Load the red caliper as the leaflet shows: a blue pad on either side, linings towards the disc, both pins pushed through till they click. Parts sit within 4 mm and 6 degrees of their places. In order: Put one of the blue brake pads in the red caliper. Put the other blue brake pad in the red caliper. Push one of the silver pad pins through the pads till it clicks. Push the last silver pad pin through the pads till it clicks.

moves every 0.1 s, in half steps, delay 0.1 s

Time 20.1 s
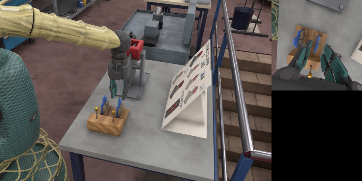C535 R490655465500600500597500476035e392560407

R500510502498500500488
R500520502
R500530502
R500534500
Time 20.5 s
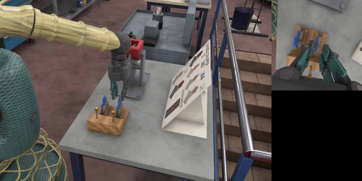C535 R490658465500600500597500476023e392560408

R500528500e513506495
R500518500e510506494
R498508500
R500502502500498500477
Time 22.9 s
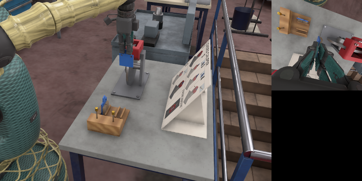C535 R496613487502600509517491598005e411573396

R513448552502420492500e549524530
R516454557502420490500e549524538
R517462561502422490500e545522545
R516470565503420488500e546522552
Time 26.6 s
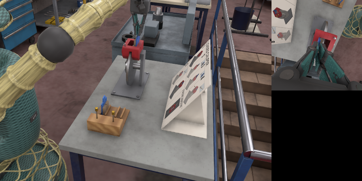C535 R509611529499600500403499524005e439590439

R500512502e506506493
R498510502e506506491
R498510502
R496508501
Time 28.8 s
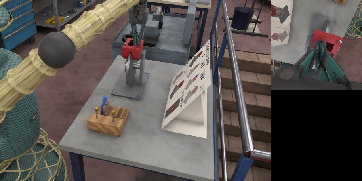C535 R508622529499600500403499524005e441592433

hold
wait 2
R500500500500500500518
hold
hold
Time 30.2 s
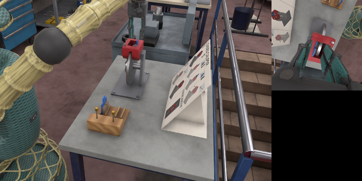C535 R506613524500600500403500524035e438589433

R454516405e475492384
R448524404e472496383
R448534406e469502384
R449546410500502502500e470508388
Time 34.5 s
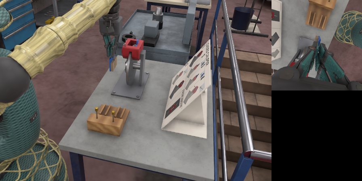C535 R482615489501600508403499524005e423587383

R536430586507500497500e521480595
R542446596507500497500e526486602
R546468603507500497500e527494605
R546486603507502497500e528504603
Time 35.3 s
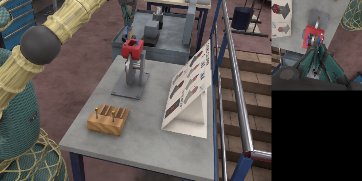C535 R497599526504599516403500524005e433584424

R502516500
hold
hold
R498500500
R498504498
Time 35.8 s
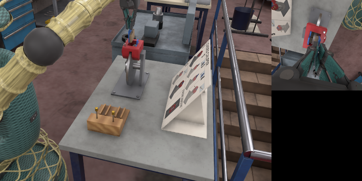C535 R499603529504599516403500524005e434585424

R500508498
R500510498
R498510498
R498508498
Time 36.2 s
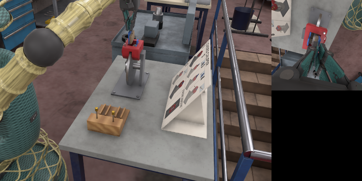C535 R499605529504599516403500524005e435586423

R498508500
R498508500
R498506498
R499502496498500500500
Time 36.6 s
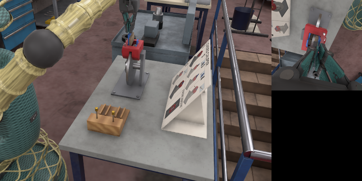C535 R499608529504599516403500524005e435586422

R498502500493500503500
R499504506489500504500
R500504508485500503500
R500504510485500503500
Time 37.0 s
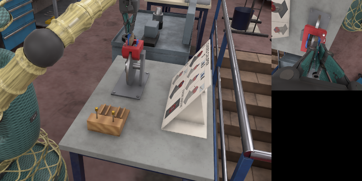C535 R499608529503599513403500524005e435586424

R498504510487500503500
R496504509491500502500
R496502507494500501500
R496502507494500501500e504504517
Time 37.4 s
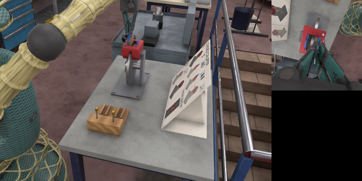C535 R498610531501600503403500524005e434585432

R499508506
R499512504
R498510502
R500508500
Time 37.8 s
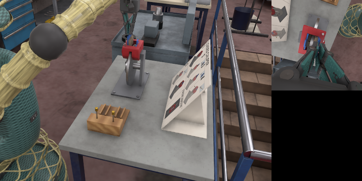C535 R498611532501600500403501524005e435586434

R502508500
R502510500
R504510501
R502508500500500500500
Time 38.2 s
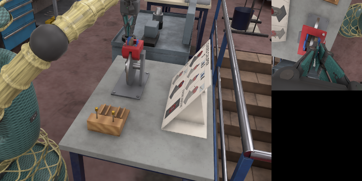C535 R498614532500600500403500524005e436586434

R502508500
R500510500
R500510500
R500510500
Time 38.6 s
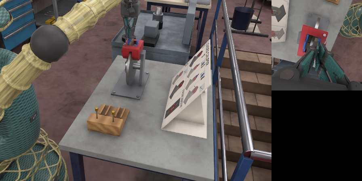C535 R499616532500600500403500524005e436587433

R500508500
R500508500
R500510500
R500510500
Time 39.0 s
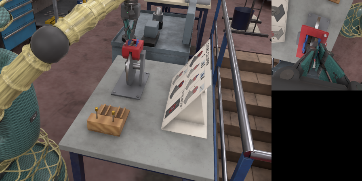C535 R499619532500600500403500524005e437587432

R500510500
R500510500
R500508500e507508495
R500508500
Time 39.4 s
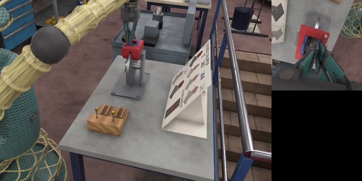C535 R499621532500600500403500524005e437588431

R500508500
R498506500
R498506500
hold
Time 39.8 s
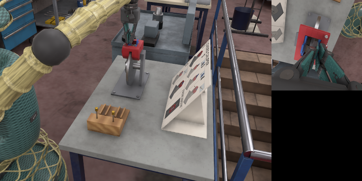C535 R499623532500600500403500524005e438589431

R500498500
hold
hold
hold
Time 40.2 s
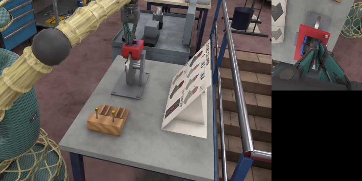C535 R499623532500600500403500524005e438589431

hold
hold
R500500500500500500518
hold
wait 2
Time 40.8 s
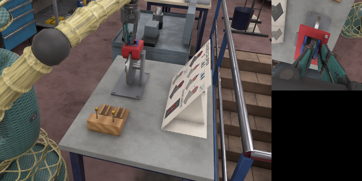C535 R499623532500600500403500524023e438589431

hold
R500486500
R500468500500500500511
R496454489
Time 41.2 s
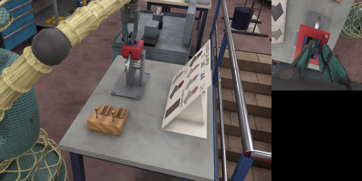C535 R499622532500600500403500524024e438588431

R494450474500498500500
R491466442500496500500e490490453
R487492415500492500500e493498412
R486512392500488500500e490504391
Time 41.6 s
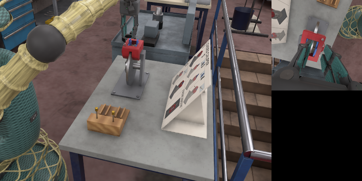C535 R498613527500600500403500523035e435585427

R483518387500484500500e486510384
R481522387502482502500e484518383
R483528385502484502500e483522385
R485534388500484502500e482528389
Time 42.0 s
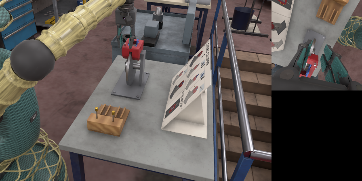C535 R494616501501600501401500511035e432587402

R482538389500484502500e481532395
R484542392500484502500e477538396
R484544392500484502500e475542402
R484544392500484502500e471544403
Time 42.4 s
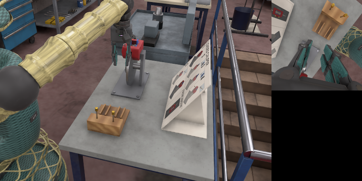C535 R491624476500600502400500499035e427594377

R483544394500482502500e468546408
R485546394500484502500e465548410
R486550400500486502500e464550416
R487556421500490500500e471546432
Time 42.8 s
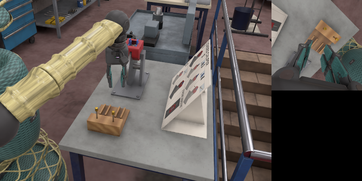C535 R488633455499600502401500487035e420605356

R492564447500494500500e481542450
R498554475e492528473
R498538491498498502500e501516488
R498518498
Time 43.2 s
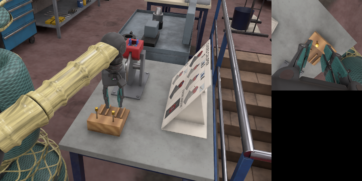C535 R486648439499600503402500481035e415614344

hold
hold
hold
hold
R502508502502500500488
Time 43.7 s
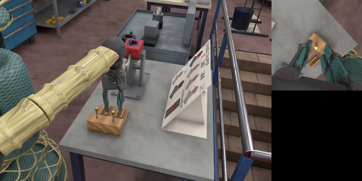C535 R485650439499600502402499480035e415615343

R501520504
R501530504
R501532504
R500528502
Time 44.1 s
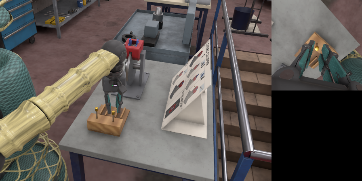C535 R486654439499600503402499480023e416616343

R500520502
R500508502
R500502502500500500477
hold
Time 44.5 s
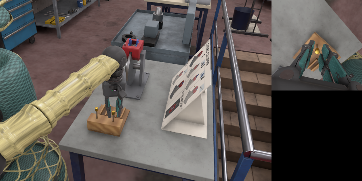C535 R486658440498600503402499480023e416617342

hold
R500498500
R500496500
R500482500e502500502
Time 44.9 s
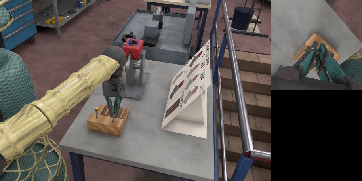C535 R486658440498600503402499480006e416617342

R500462500e501492506
R500434500e495476513
R497410503e491464521
R489408522498500491500e490456526
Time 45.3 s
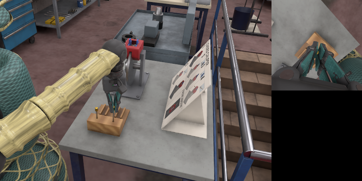C535 R486650440498600503402499480006e416615344

R477426546494500482500e487450528
R461452573491500469500e481444530
R450472591489500458500e475440535
R445482598486500452500e474434543
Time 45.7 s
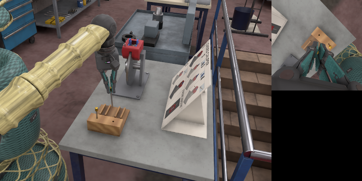C535 R481634449512599499403511480005e413604350

R446486600487500450500e473430553
R444486602489500448500e475426566
R443486604489500448500e473420580
R447486605487500450500e474418597
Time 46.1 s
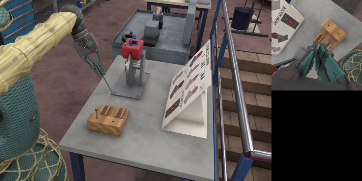C535 R469630471548587489414545478005e407588362

R451488608487500450500e471418616
R458490609487500448500e471420633
R468492612487500450500e472426648
R482498613487500450500e488446659
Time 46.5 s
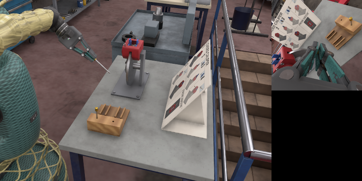C535 R458628494578560481437573472005e401570388

R493502611487500450500e519474658
R504504610488500452500e527488660
R511506611488500452500e515496666
R513508612489500458500e500502660
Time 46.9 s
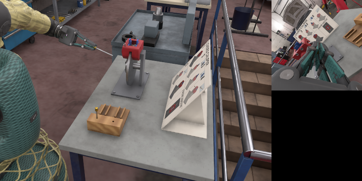C535 R456628519594526476467588465005e402562424

R517510606491498469500e492510644
R525508586496498481500e501514605
R538506560e512518562
R540502530e517514526
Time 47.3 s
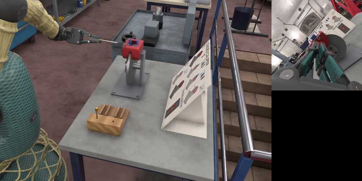C535 R459630542597501475489591459005e401564455

R535500508498500500500e514508503
R521498497
R509500496
hold
